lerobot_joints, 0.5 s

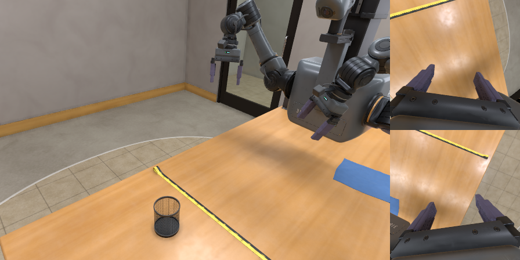R joints 1 135 35 120 -69 54 -65, 368 -274 373, 15 16 -98, 62 -79 -3, 94. L joints 123 44 -73 136 -76 35 -9, 305 74 309, 12 -35 -93, -47 -84 26, 94. Torso joints 416. Base. Camera 1073 404 669, -56 -67 -48, -79 61 6
{"right_j1.pos": 0.9, "right_j2.pos": 135.0, "right_j3.pos": 35.1, "right_j4.pos": 120.5, "right_j5.pos": -68.6, "right_j6.pos": 53.5, "right_j7.pos": -65.2, "right_grip.pos": 100, "left_j1.pos": 123.1, "left_j2.pos": 43.7, "left_j3.pos": -72.6, "left_j4.pos": 136.3, "left_j5.pos": -76.2, "left_j6.pos": 35.1, "left_j7.pos": -8.9, "left_grip.pos": 100, "t1.pos": 416.2, "forward.pos": 0.0, "left.pos": 0.0, "turn_left.pos": 0.0}

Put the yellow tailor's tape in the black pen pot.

{"right_j1.pos": 0.8, "right_j2.pos": 135.0, "right_j3.pos": 35.2, "right_j4.pos": 120.6, "right_j5.pos": -68.5, "right_j6.pos": 53.5, "right_j7.pos": -65.0, "right_grip.pos": 100, "left_j1.pos": 123.1, "left_j2.pos": 43.8, "left_j3.pos": -72.6, "left_j4.pos": 136.4, "left_j5.pos": -76.3, "left_j6.pos": 35.2, "left_j7.pos": -8.9, "left_grip.pos": 100, "t1.pos": 416.2, "forward.pos": 1.0, "left.pos": -21.7, "turn_left.pos": -9.8}
